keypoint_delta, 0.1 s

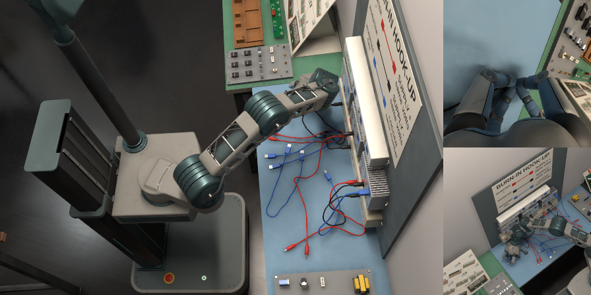R 82 1357 953, -19 85 48, 43 -36 82, 4, tips 0 -14 153, 8 0 150, 0 9 150, -13 0 153. Base. Camera 1377, -14 87 48, 99 16 0

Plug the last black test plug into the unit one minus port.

R500494500502497504498501497t500518489i476500482m500476482r529500478 B500500500
